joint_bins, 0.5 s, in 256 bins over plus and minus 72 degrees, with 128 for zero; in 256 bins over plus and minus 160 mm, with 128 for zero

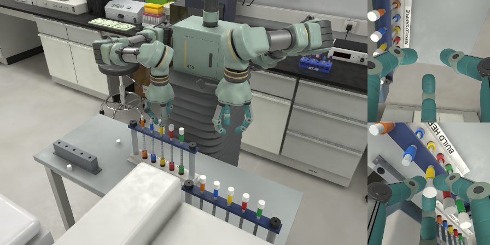R joints 97 6 -79 90 -130 127 110, 467 45 230, 2 -1 -100, -34 94 -1, 11, tips 0 -12 146, 13 7 146, -12 7 146. L joints 132 42 -122 82 -98 115 -147, 519 316 339, 0 0 -100, -78 -62 0, 32, tips 0 24 147, 21 -12 147, -21 -12 147. Torso joints 337. Base. Camera 1181 557 831, -71 -42 -57, -51 86 1

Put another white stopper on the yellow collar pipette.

128 128 128 128 128 128 128 16 128 118 133 138 134 134 118 135 134 128 128 128 128 128 128 128 56 128 128 128 128 128 128 128 128 128 128 128 128 128
